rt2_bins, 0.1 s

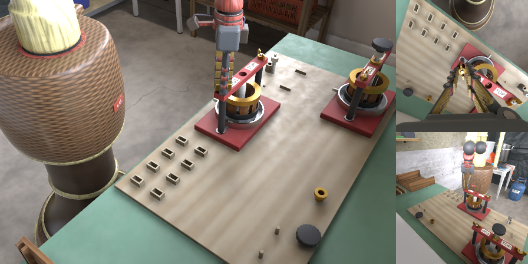R 520 -10 959, -1 -1 -100, -24 97 0, 17. Camera 663 -780 1530, -19 70 -69, 96 26 0

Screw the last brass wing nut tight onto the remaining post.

0 128 128 128 128 127 100 227
